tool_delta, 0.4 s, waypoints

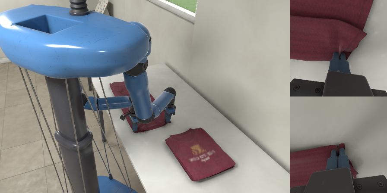R 171 1033 1228, 0 100 0, 38 0 -93, 6. L -51 1034 1135, 0 100 0, 39 0 -92, 3. Base. Camera 1050, 1 56 83, 100 -2 0

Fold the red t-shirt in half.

R499499498500500500499 L500497498501499501502 B500500500
